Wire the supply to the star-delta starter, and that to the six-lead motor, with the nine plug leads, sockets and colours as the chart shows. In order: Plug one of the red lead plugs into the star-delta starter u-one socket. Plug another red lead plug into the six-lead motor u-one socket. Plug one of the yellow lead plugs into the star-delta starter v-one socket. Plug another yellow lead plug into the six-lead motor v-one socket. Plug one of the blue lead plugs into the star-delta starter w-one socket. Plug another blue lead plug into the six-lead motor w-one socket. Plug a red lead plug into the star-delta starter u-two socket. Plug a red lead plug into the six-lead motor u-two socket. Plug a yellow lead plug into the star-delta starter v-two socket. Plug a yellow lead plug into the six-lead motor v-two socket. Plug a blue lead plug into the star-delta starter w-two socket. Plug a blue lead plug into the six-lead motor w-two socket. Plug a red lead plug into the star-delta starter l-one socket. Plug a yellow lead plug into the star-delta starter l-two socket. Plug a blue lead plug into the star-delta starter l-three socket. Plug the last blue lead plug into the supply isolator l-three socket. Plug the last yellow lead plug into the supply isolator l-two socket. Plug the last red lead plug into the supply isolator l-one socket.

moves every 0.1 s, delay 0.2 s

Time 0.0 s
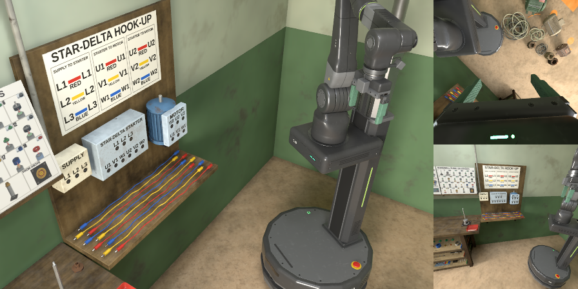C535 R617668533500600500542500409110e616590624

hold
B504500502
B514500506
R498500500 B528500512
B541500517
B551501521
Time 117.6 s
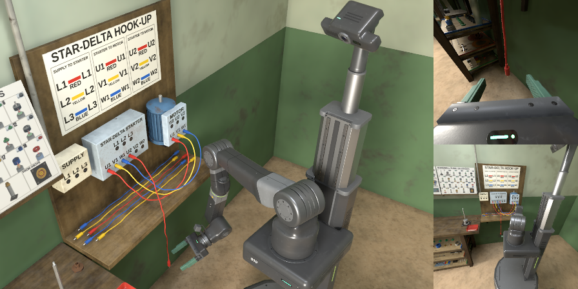C535 R458858546419542459455500589089e503738575

R477503493
R478503492
R484500493
R491499494
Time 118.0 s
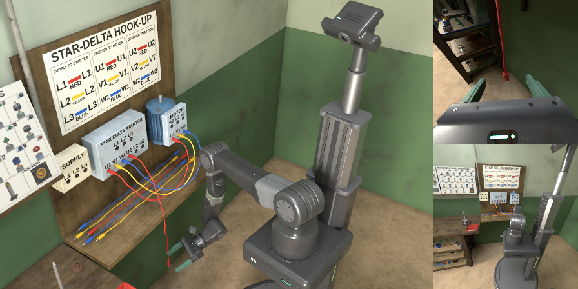C535 R452859544419542460456500590084e500739572

R495499497
hold
R499500499
R500500499500500500460
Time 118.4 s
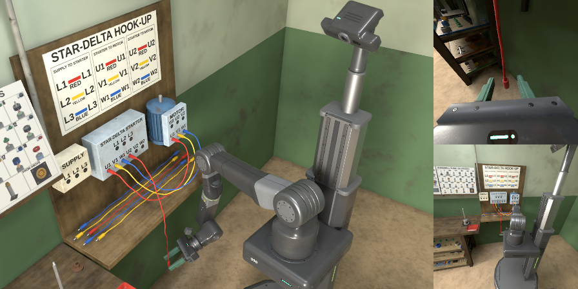C535 R448859543419542460456500590049e496739569

R500500499500500500460
R500499500500500500460
hold
hold
R500500499
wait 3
R500499499500500500469
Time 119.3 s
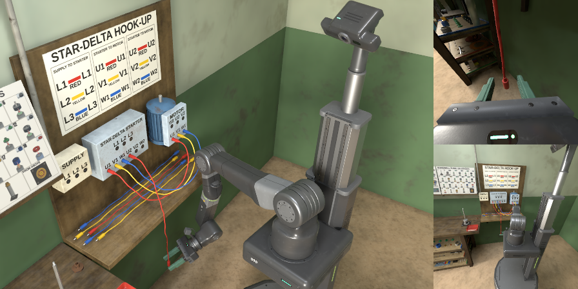C535 R448859543419542460456500590041e496739569

hold
hold
R501500500
hold
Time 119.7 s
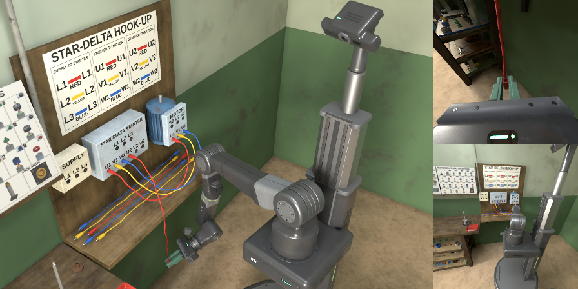C535 R448859542419542460456501590012e496739569

hold
hold
R504494498502499500500
R510487497503498500500
R519476497505496500500
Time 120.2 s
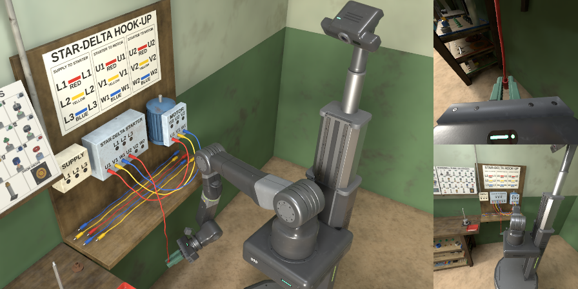C535 R449859542419542460456500590011e496739569

R527466495507494500500
R534457494509492499500
R538452493510491499500
R538449495512489499500
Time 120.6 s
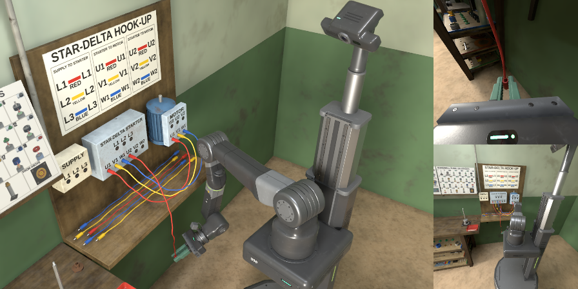C535 R458847541422546459450492586011e498728573

R536447497514487499500
R534445500516485499500
R532444504518483498500
R530443507520482498500
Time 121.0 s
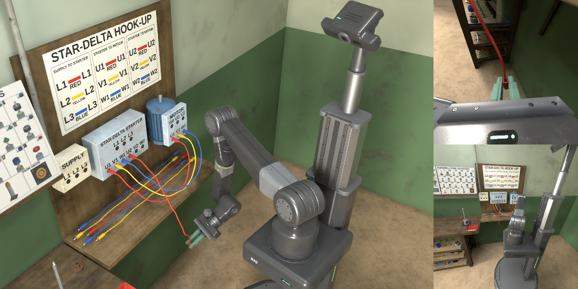C535 R474824540429556456436477574011e506702577

R529443508521482498500
R529443508521481498500
R528442508521481498500
R528442508522482498500
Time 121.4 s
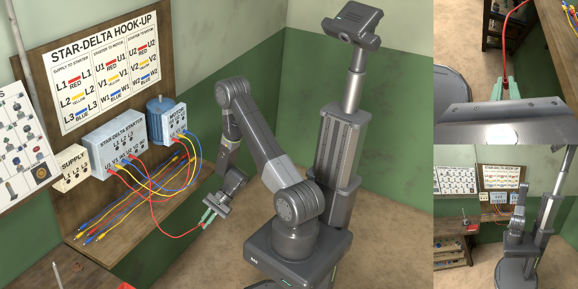C535 R487800543442571459420461545011e515668568

R527443509522482498500
R522443512521482498500
R516442516520482498500
R508442520519483498500
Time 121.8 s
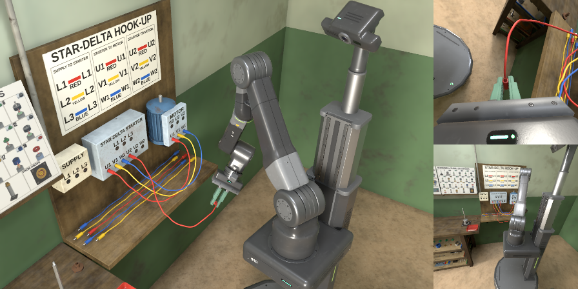C535 R500775547454583470412454508011e527637546

R501442523519484499500
R496442527519484499500
R494442528519484498500
R493442528519485498500
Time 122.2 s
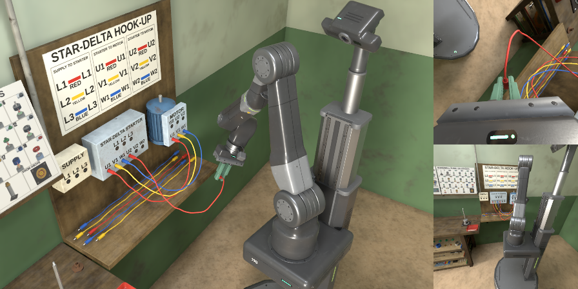C535 R502750557461591484413458472011e542620520

R493442528518485499500
R492446528518485499500
R488452528518485499500
R480467529517486499500
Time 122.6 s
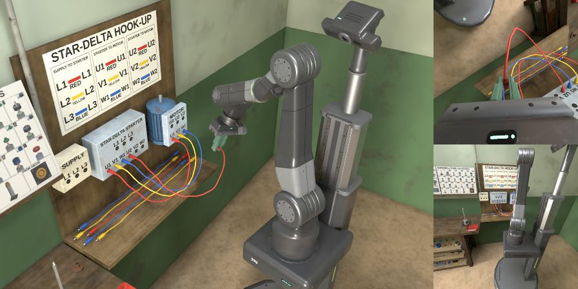C535 R500724569465594502423472443011e552614503

R472483531515487499500
R463499531513489499500
R459510530512491500500
R462515525509493500500
